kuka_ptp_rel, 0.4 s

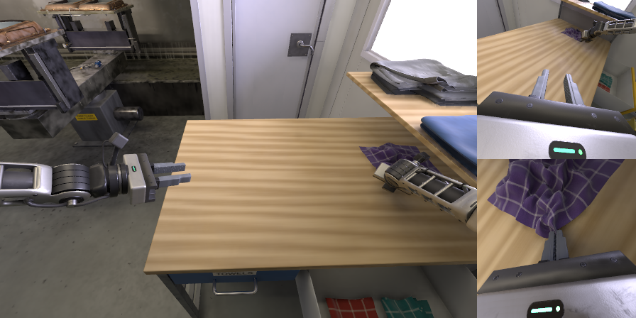R joints 50 44 -69 45 28 -42 76, 586 -542 817, 47 -50 -73, -73 -69 0, 2. L joints 100 62 -135 113 -127 -17 22, 456 135 1005, 46 -82 -35, -87 -49 0, 31. Torso joints 482. Base. Head 0 43. Camera 123 0 1361, 73 0 -68, 0 -100 0

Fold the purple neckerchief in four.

R: PTP_REL {A1 -1.76, A2 3.25, A3 0.42, A4 12.99, A5 -3.96, A6 -7.92, A7 5.81}
R: GRIP(0.0)
L: PTP_REL {A1 0.02, A2 0.06, A3 -0.04, A4 0.04, A5 -0.04, A6 -0.03, A7 -0.01}
